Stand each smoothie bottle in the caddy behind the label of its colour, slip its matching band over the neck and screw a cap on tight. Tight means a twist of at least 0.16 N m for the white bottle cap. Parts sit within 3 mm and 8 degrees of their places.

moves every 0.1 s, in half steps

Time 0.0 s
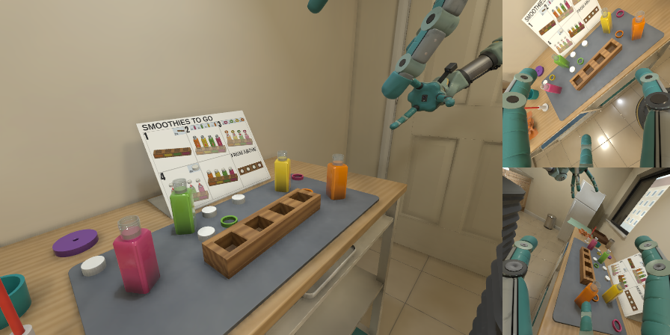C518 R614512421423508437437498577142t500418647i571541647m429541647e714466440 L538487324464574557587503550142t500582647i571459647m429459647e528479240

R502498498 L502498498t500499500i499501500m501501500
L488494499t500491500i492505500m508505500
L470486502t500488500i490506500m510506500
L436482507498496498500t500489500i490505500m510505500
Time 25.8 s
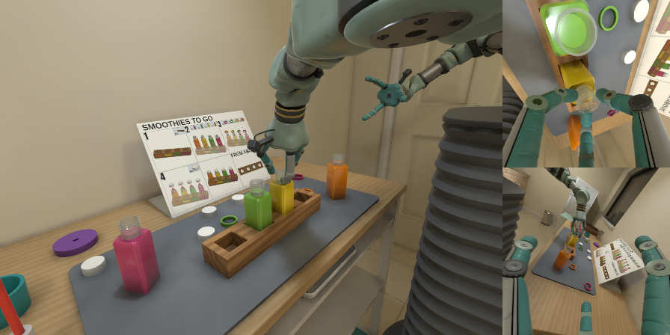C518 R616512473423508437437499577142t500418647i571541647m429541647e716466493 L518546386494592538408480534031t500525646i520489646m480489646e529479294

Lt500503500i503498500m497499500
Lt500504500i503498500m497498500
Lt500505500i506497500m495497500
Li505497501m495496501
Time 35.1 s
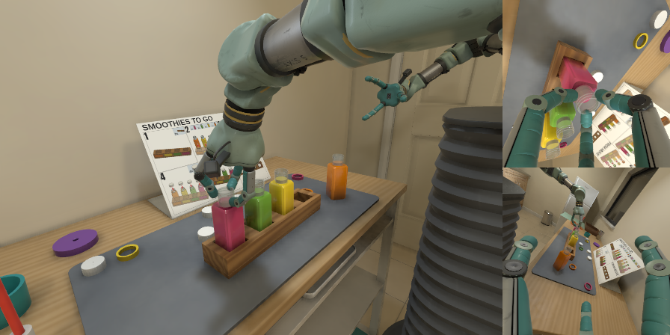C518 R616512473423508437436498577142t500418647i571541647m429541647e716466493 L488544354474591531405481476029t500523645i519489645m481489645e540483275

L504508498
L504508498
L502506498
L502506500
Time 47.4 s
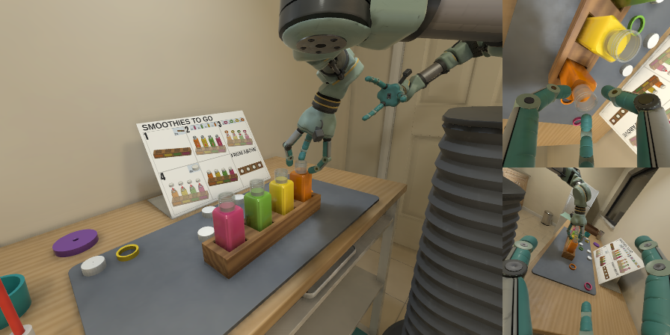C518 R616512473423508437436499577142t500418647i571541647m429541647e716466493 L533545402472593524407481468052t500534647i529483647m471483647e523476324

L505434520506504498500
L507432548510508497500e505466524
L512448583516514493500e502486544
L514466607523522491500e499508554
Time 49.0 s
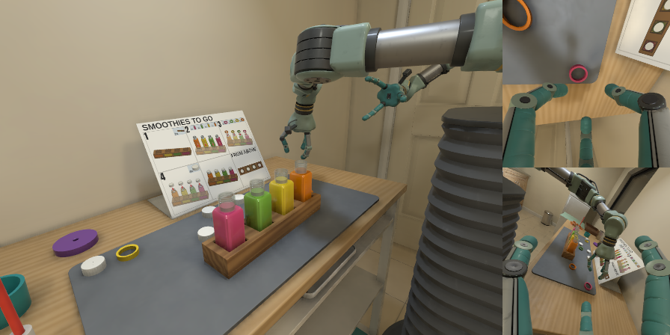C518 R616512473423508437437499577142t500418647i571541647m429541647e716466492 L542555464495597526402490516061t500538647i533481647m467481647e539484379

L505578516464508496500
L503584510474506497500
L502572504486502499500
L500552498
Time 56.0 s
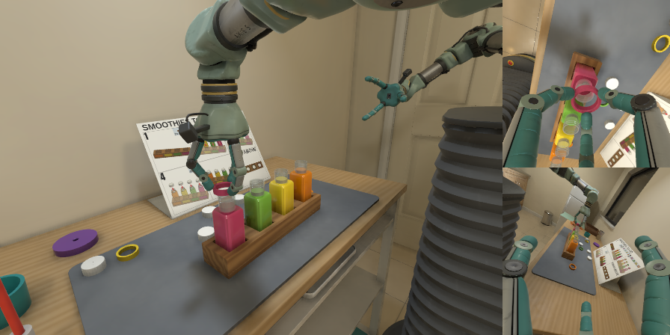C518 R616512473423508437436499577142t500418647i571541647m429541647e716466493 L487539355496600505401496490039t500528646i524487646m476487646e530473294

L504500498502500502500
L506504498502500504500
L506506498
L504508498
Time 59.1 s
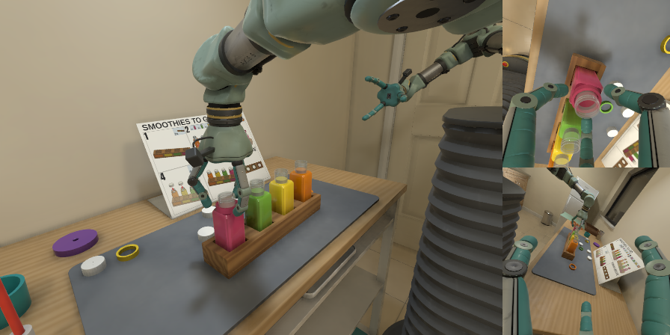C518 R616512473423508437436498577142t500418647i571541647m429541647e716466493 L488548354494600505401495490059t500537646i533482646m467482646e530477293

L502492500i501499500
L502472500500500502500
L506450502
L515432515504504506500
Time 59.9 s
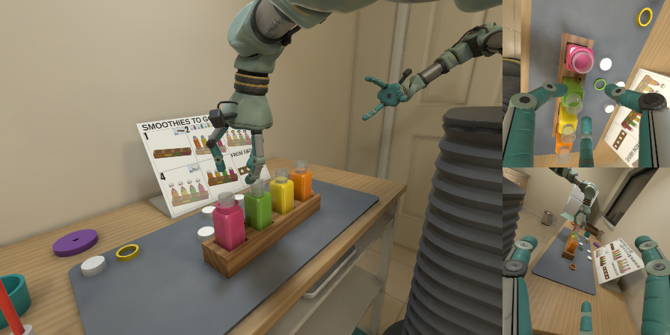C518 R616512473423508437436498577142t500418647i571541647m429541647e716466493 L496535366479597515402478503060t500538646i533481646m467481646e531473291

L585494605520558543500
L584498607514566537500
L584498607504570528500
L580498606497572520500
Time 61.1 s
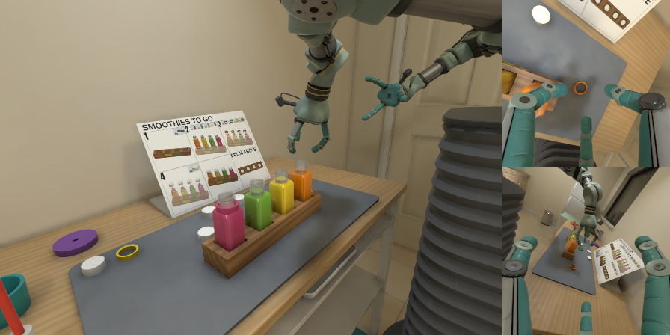C518 R616512473423508437437498577142t500418647i571541647m429541647e716466493 L537539421485592537481460590060t500538646i533481646m467481646e526465335

L539596558448560495500
L520616533444550491500
L509620517450538489500
L502614504466524492500
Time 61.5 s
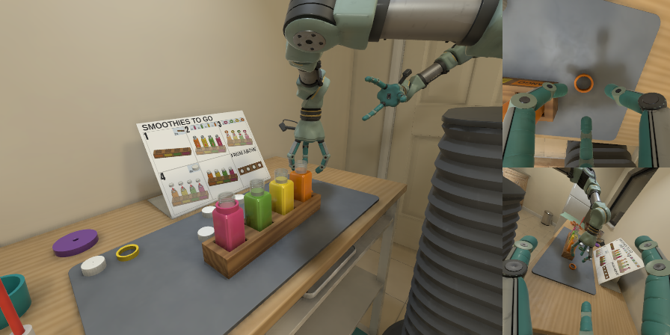C518 R616513474423508437437499577142t500418647i571541647m429541647e716466493 L543561429498600506513495599060t500538646i533481646m467481646e530470361

L500596498480514495500
L500572496
L500546496
L500524498
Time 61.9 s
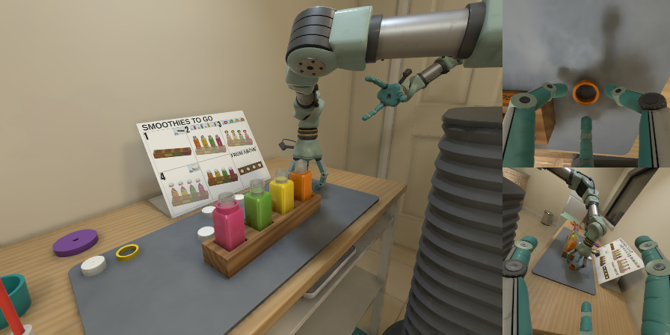C518 R616512473423508437436498577142t500418647i571541647m429541647e716466492 L543573429499600500517500599060t500538646i533481646m467481646e532480368

hold
L500500498
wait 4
L500496496
L500498494
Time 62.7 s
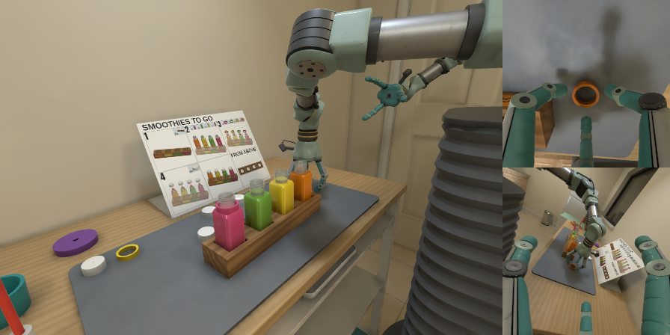C518 R616512473423508437437499577142t500418647i571541647m429541647e716466492 L543574429499600500517500599060t500538646i533481646m467481646e532481368

hold
L500498496
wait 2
L500502498500500498500
L500506498
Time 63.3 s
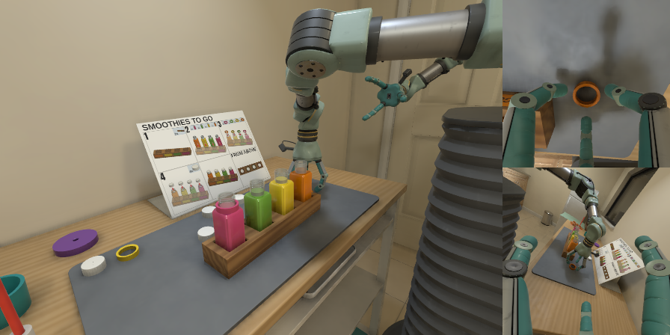C518 R616512473423508437436499577142t500418647i571541647m429541647e716466492 L542574429500600500517500599060t500538646i533481646m467481646e532481368

L500514498
L502518498t500497500i497502500m503501500
L502516496i496502499m504502499
L500512496i498501500m503501500
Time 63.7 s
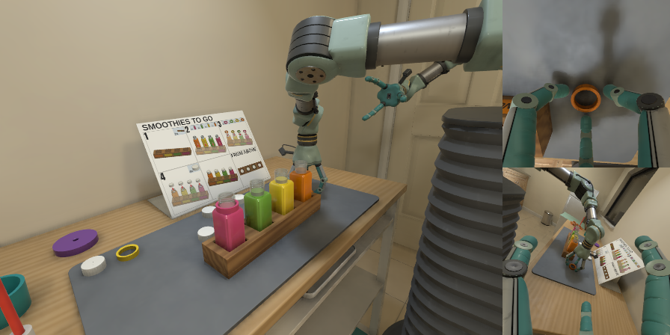C518 R616512473423508437436499577142t500418647i571541647m429541647e716466492 L543578429500600500517500599055t500535646i531482646m470482646e532483368

L500506496t500491500i492505500m508505500
L500506498t500489501i491505501m509506501
L500502498t500490500i490505500m509505500
Lt500497499i496502499m505503499
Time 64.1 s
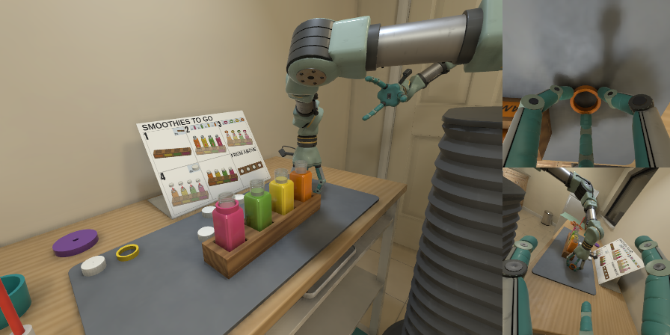C518 R616512473423508437436498577142t500418647i571541647m429541647e716466492 L543578429500600500517500599041t500527647i525485647m475485647e532484368

Lt500494497i491506496m510506496
Lt500491495i486508493m514509493
hold
L500494498i487507494m513507494
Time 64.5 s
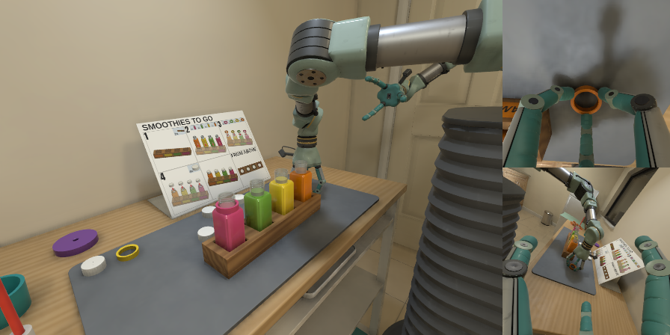C518 R616512473423508437437499577142t500418647i571541647m429541647e716466493 L543579429500600500517500599039t500528646i524486646m476487646e532484368

L500476496504500500500i488507495
L500452496508500502500
L500434494520500507500
L502428492532498510500
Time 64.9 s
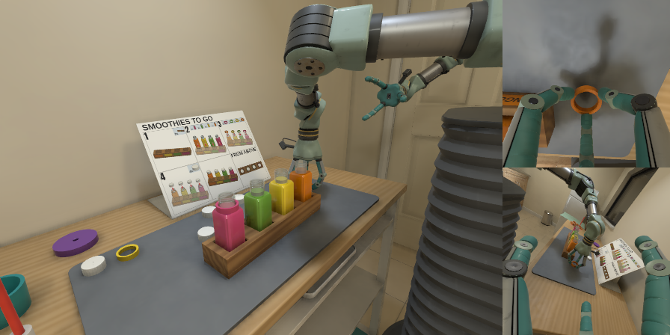C518 R616512473423508437436499577142t500418647i571541647m429541647e716466492 L542571429498600507517494598039t500528646i524487646m476487646e531480365

L501432488539498512500
L501434488541496512500
L501426486537496512500
L499410484532494510500e488458427
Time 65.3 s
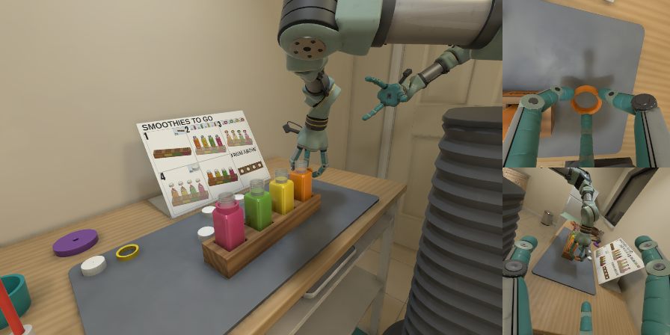C518 R616512473423508437436499577142t500418647i571541647m429541647e716466492 L542559428490595530516471595039t500528646i524487646m476487646e527474351

L493392474520494505500e496442432
L488384461508492502500e503430436
L483390445496492500500e507430436
L478406433486492497500e511434443
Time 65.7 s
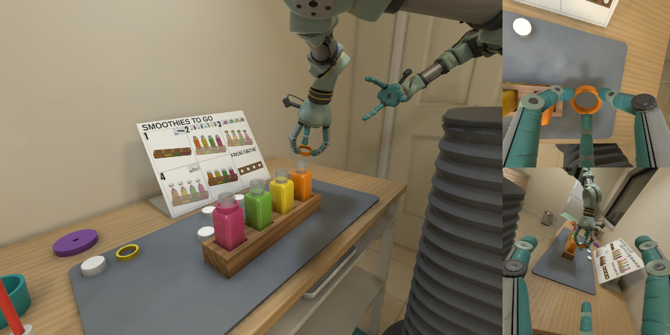C518 R616512473423508437436499577142t500418647i571541647m429541647e716466492 L540539421487593534512467594039t500528646i524487646m476487646e527463339

L476434431474494493500
L475460437465496488500
L477482445461496484500
L479496449461498482500
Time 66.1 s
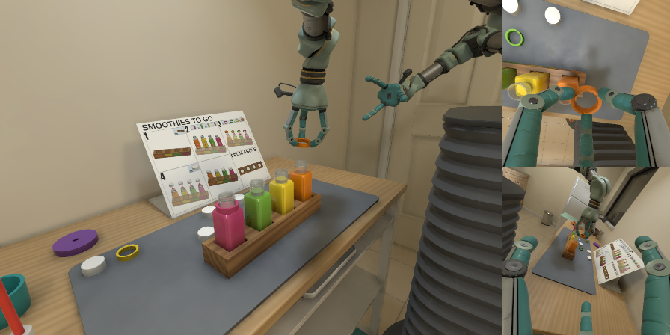C518 R616512473423508437436498577142t500418647i571541647m429541647e716466493 L535533410493599515508486599039t500528646i524487646m476487646e529454334

L483512449467498482500
L484528453475500487500
L490536467484500493500
L495536482
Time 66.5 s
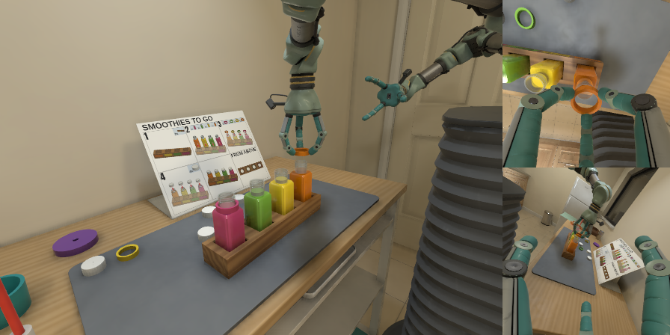C518 R616512473423508437437499577142t500418647i571541647m429541647e716466493 L533538402500600500507500600039t500528646i524487646m476487646e528455335

L500524494
hold
hold
hold
hold
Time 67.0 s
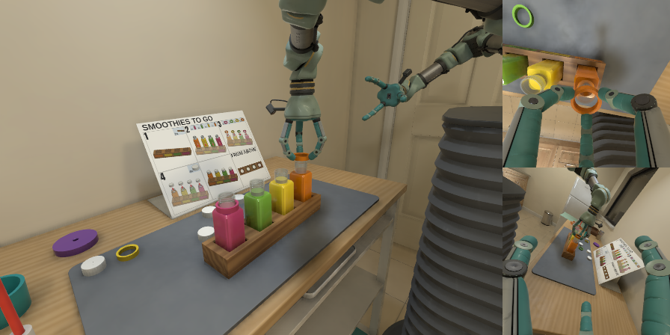C518 R616512473423508437436499577142t500418647i571541647m429541647e716466493 L533540402500600500507500600039t500528646i524487646m476487646e528457336

L500502496
L500506496
L500510494
L500510496
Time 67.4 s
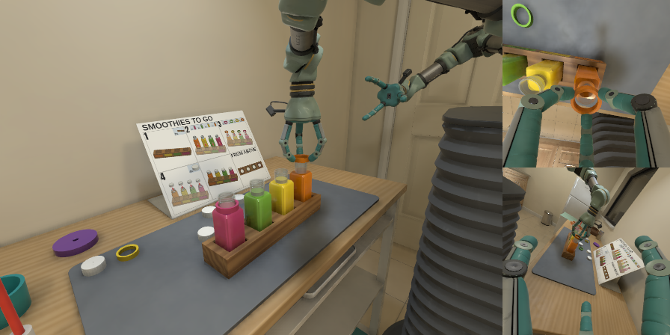C518 R616512473423508437437499577142t500418647i571541647m429541647e716466493 L533541402500600500507500600039t500528646i524487646m476487646e528457336

L500510496
L500510498
L500510498
L502510498
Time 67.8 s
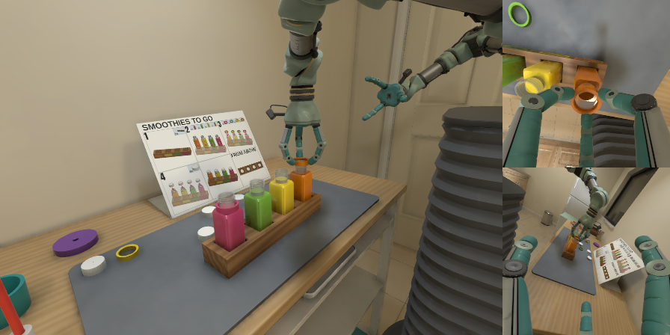C518 R616512473423508437437499577142t500418647i571541647m429541647e716466493 L533544402500600500507500600039t500528646i524487646m476487646e527459336

L502510496
L502512496
L500512496
L500512498
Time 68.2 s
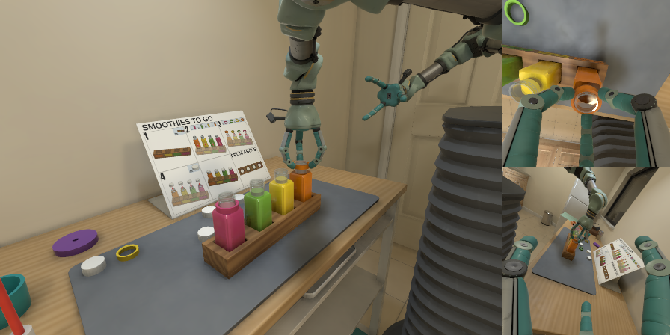C518 R616512473423508437436499577142t500418647i571541647m429541647e716466493 L533546402500600500507500600039t500528646i524487646m476487646e527460337

L500510498t500491497i489508495
L500510498
L500510498
L500510498
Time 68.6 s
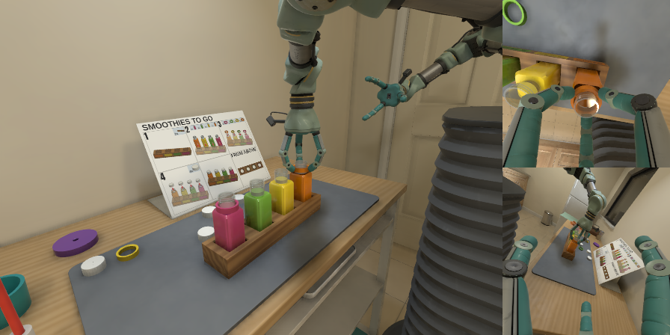C518 R616512473423508437436499577142t500418647i571541647m429541647e716466493 L533548402500600500507500600039t500528646i525487646m476487646e527461337

L502510498
hold
L502502496
L500500496
hold
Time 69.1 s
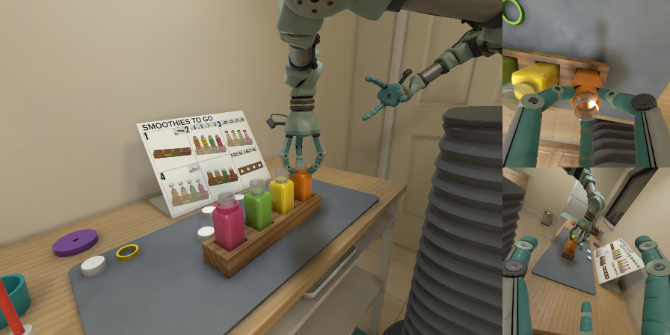C518 R616512473423508437436498577142t500418647i571541647m429541647e716466493 L533549402500600500507500600039t500528646i525487646m477487646e526462338

hold
L500496496t500495499i494503498m506503498
L500494496t500501500i500500501m501500500
Lt500501500i501499500m499499500
Lt500503500i502499500m498499500
Lt500503500i503498500m497498500
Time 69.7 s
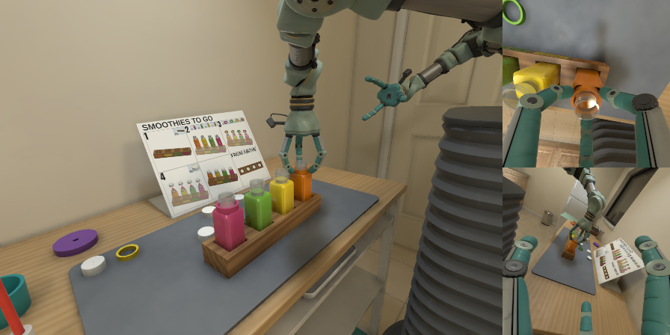C518 R616512473423508437437499577142t500418647i571541647m429541647e716466493 L533549402500600500507500600043t500530646i526486647m475486646e526462337

Lt500508500i507496500m492496500
Li506496500m493496500
Li504496500
hold
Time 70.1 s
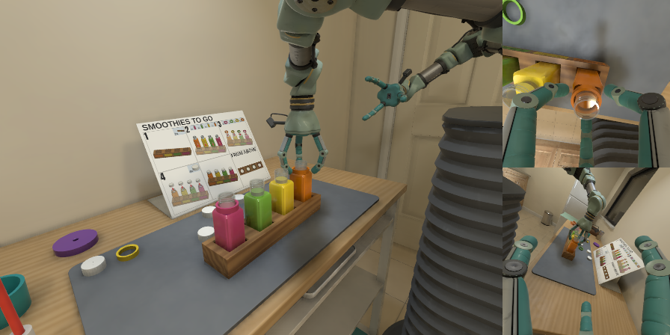C518 R616512473423508437436499577142t500418647i571541647m429541647e716466493 L533549402500600500507500600058t500538646i533482647m468482646e526462337

L500492498m499499500
L500472498
L498446498504498502500
L490418497512496509500
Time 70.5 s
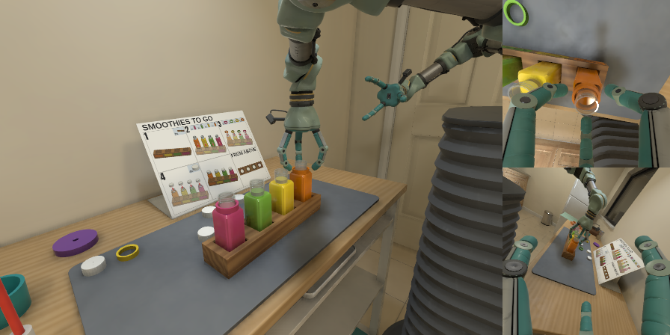C518 R616512473423508437436499577142t500418647i571541647m429541647e716466493 L533547402500600500507500600060t500538646i533481647m467481646e527460336

L478406499521494517500
L456414502527492523500e513460447
L436434505533490528500
L419462508533490528500
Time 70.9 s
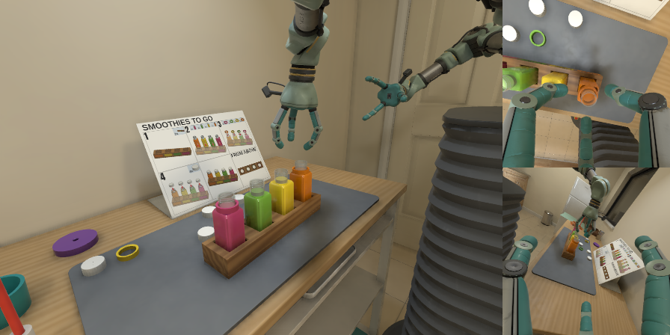C518 R616512473423508437436498577142t500418647i571541647m429541647e716466493 L526531403487598515503486599060t500538646i533481647m467481646e529453327

L411480509535490528500
L411500511531492526500
L417510510527492521500
L442520507517496513500
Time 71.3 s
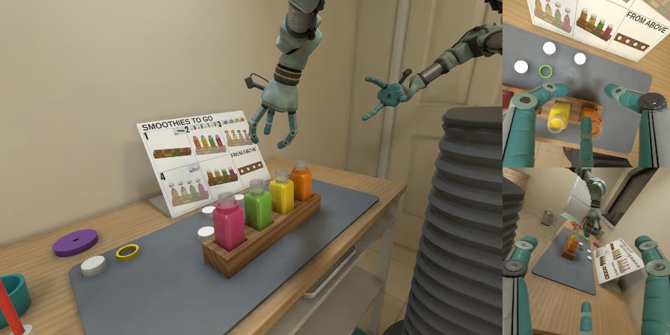C518 R616512473423508437437499577142t500418647i571541647m429541647e716466493 L510529406471591532501467595060t500538646i533481647m467481646e528458319

L466522502510498507500
L486516499
hold
L500500498
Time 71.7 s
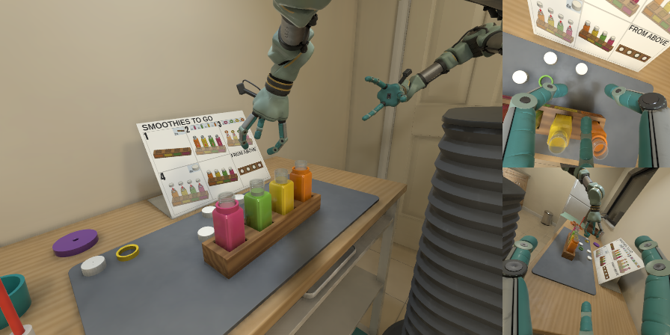C518 R616512473423508437437499577142t500418647i571541647m429541647e716466493 L505532407469588535501464593060t500538646i533481647m467481646e527461318

hold
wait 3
B500503498
B499511492
B498522485
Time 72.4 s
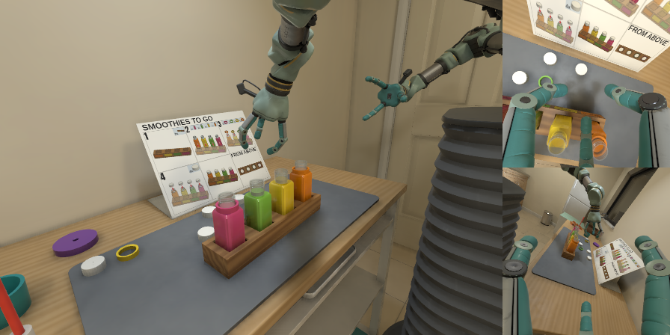C518 R616512473423508437437499577142t500418647i571541647m429541647e716466491 L505532407469588535502464593060t500538646i533481647m467481646e525461318

B497534477
B497545470
B497554463
B496561459
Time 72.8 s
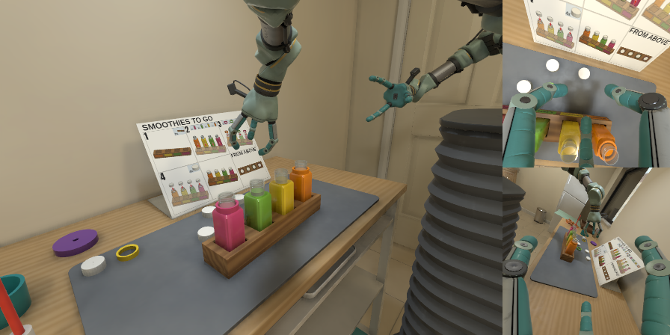C518 R615512462418508444443498582142t500418647i571541647m429541647e716466473 L498532406472588538510464593060t500538646i533481647m467481646e512461315

B496566455
B496569453
B497570452
B497569453
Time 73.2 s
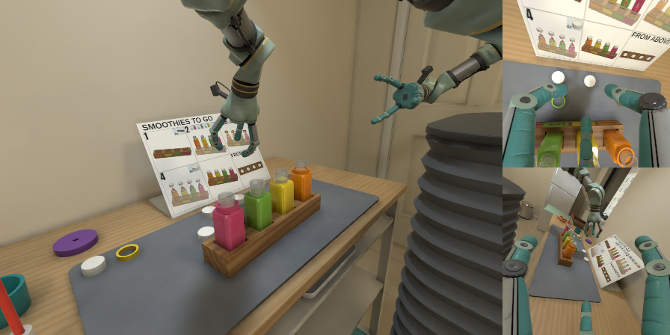C518 R611512446411508455455498589142t500418647i571541647m429541647e712466443 L488532405477588541522464591060t500538646i533481647m467481646e490461314

B497566455
B496561459
B496554464
B497545470
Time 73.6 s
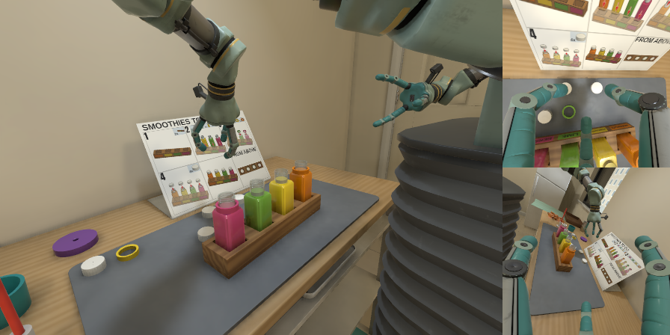C518 R604512431406509466466498594142t500418647i571541647m429541647e705466417 L477533405482588543532463587060t500538646i533481647m467481646e469461315

B498534477
B498523484
B499511492
hold
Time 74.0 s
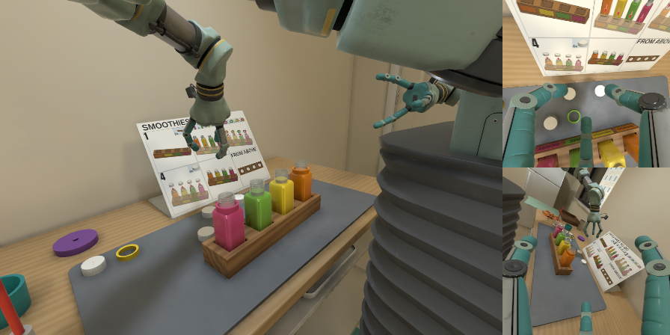C518 R601512426405509471470499595142t500418647i571541647m429541647e702466406 L473533406485588544536463586060t500538646i533481647m467481646e461461316

hold
hold
hold
hold
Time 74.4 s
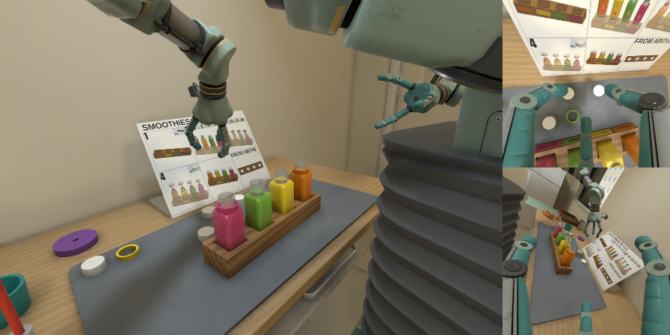C518 R602513426405508470470499595142t500418647i571541647m429541647e702466406 L474532407484588544537464586060t500538646i533481647m467481646e461461316

hold
hold
hold
hold
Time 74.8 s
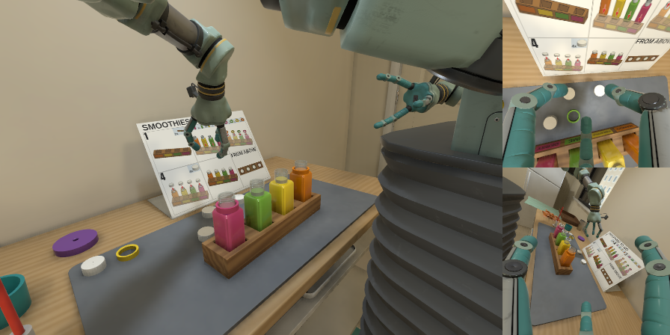C518 R602512426405508470470498595142t500418647i571541647m429541647e702466406 L474533406484588544536464586060t500538646i533481647m467481646e461461316

L489490485500498500500
L472484468502494498500
L445482441502484492500
L428488422505470486500
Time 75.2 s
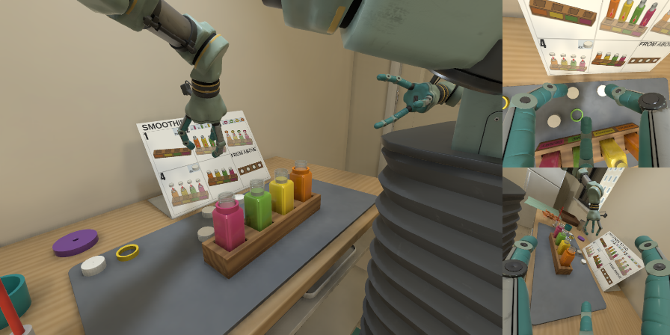C518 R602512426405508470470499595142t500418647i571541647m429541647e702466406 L470531402484588544533463587060t500538646i533481647m467481646e459462310

L415494409507450480500
L411502405509434478500
L411514405511424477500
L413522407513420477500
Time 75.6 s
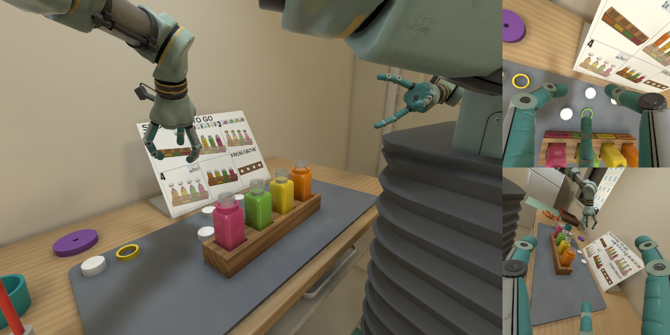C518 R602512426405508470470498595142t500418647i571541647m429541647e702466406 L454531386480588542496456590060t500538646i533481647m467481646e456468292

L415536411513418475500
L418548416515416475500
L426568422512416471500
L436580430506418468500
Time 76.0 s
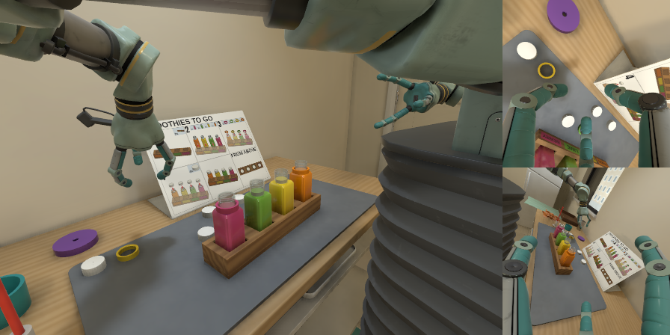C518 R602512426405508470470498595142t500418647i571541647m429541647e702466406 L439539371474589538446454570060t500538646i533481647m467481646e455477279

L449586447490426461500
L460586464476436457500
L471586478464448454500
L481586487460460458500
